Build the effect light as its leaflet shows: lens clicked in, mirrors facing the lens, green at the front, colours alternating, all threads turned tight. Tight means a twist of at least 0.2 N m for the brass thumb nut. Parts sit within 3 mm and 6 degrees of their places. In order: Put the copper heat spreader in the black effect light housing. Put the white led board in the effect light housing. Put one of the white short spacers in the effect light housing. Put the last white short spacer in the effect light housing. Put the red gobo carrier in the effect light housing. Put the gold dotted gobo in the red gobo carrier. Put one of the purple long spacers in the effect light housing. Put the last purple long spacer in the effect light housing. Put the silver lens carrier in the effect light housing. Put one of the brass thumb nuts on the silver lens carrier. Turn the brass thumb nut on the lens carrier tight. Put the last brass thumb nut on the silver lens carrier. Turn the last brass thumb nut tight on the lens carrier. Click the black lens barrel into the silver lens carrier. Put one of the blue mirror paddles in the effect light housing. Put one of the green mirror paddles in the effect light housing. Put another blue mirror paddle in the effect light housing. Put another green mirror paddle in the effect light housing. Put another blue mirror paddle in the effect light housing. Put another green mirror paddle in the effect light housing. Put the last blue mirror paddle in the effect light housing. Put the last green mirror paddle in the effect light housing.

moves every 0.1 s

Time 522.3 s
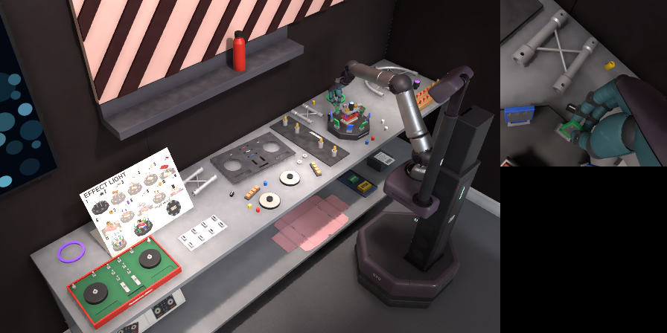C542 R616870792518596478431528566001t515538625i524555625m505552624r490543556l478542551e668790712

R501503500
R501506500
R501507499
R501506499
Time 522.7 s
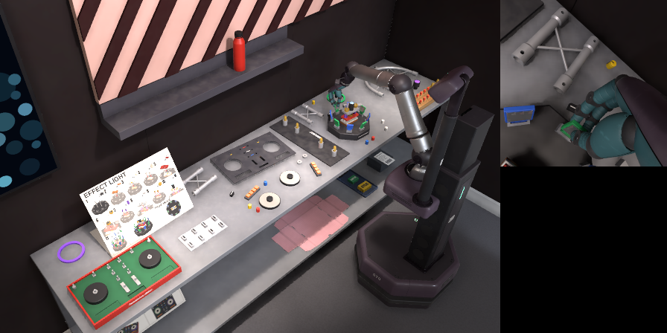C542 R616872792518596478431528566001t515538625i524555625m505552624r490543556l478542551e668791712

hold
hold
hold
hold
Rt500513496i499496499m500494497
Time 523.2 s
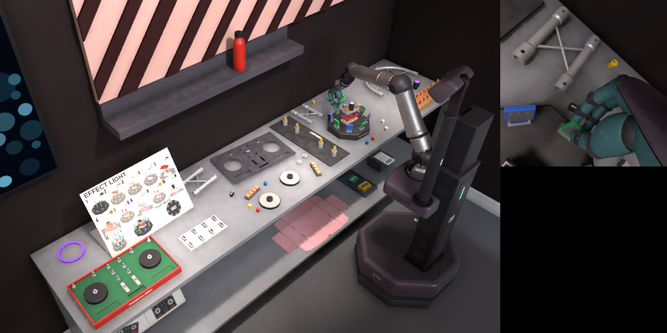C542 R616872792518596478431528566001t515538625i524555625m505552624r490543556l478542551e668791712

Rt500504499i500499500m500498499
R501499500t500499500i500501500m500501500
R501497500t500497500i500503500m500503500
R500488502t500495500i500505500m500505500
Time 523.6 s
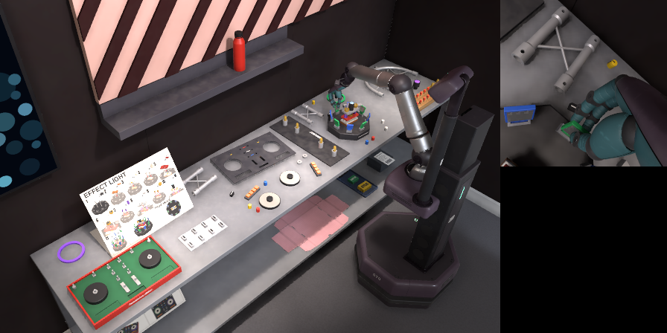C542 R616872792518596478431528566006t515535625i524557625m505555625r490543556l478542551e668791712

R501476503501499501500t500484499i500517500m500518500r500498504l500499504
R512461501502496502500t500479499i500521500m500524501l500499503
R528451497504491504500t500483499r500498507l501498506
R548445492506485506500t500492500m501510500l501500503
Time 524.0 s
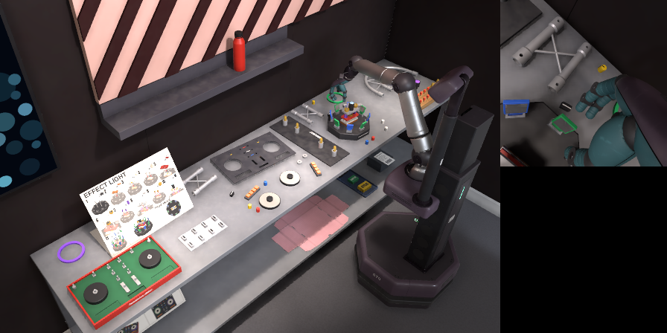C542 R620861792516597481427525563048t515515624i524578625m505578626r490541561l478540556e671788710

R562443488507481507500r500500504l500500503
R571444486508478509500r500500502l500500502
R575446486508477510500r500500502
R577451486507476510500r500500502
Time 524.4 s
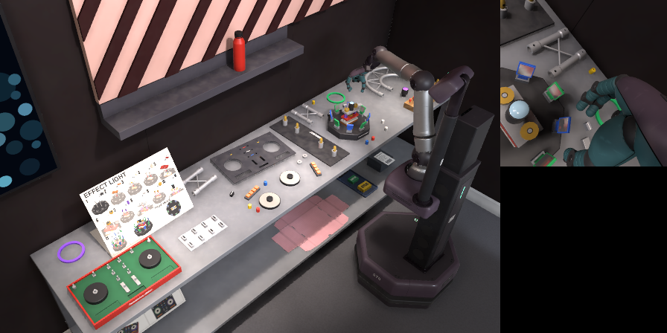C542 R641843789510599493412512546050t515514625i524579625m506580625r490541565l478540558e687780701

R574456486506477510500l501500501
R564467488505480509500
R550479490504484508500
R532489494l500499501
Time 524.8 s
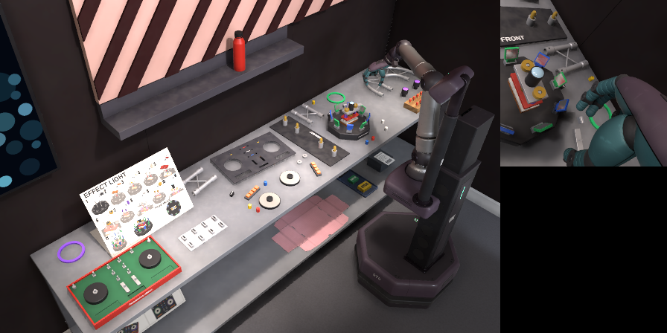C542 R660834786501600500404501527050t515514625i524579625m506580625r490541566l479540559e696777695

hold
hold
R503499499500499500500
hold
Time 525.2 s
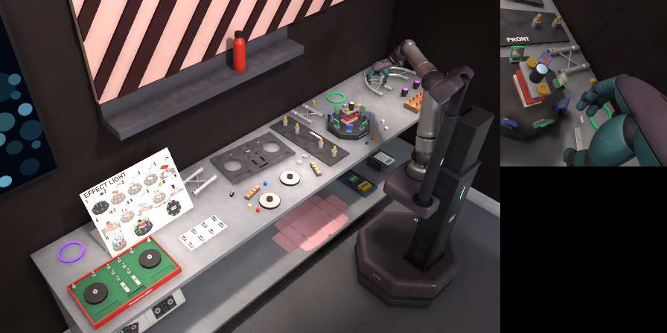C542 R663833785500600500403500524050t515514625i524579625m506580625r490541566l479539560e697777694

hold
hold
hold
hold
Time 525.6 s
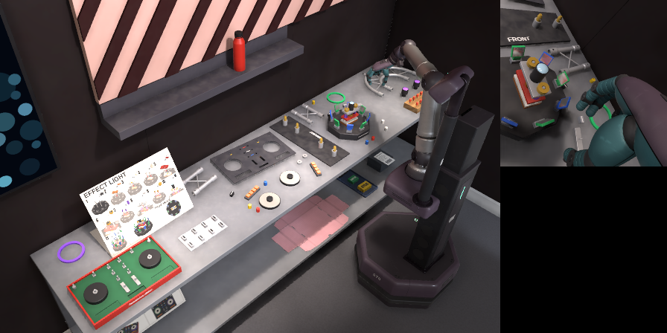C542 R663833785500600500403500524050t515514625i524579625m506580625r490541566l479539560e697777695

hold
hold
hold
hold
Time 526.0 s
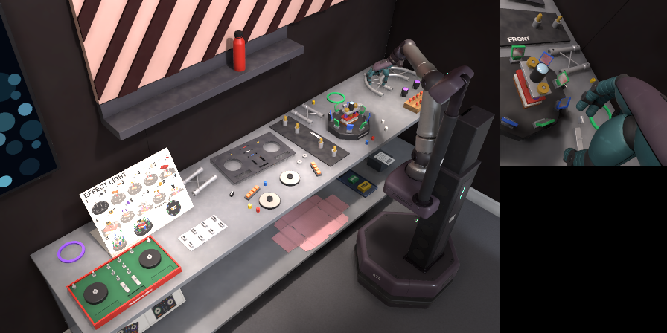C542 R663833785500600500403500524050t515514625i524579625m506580625r490541566l479539560e697777695

done
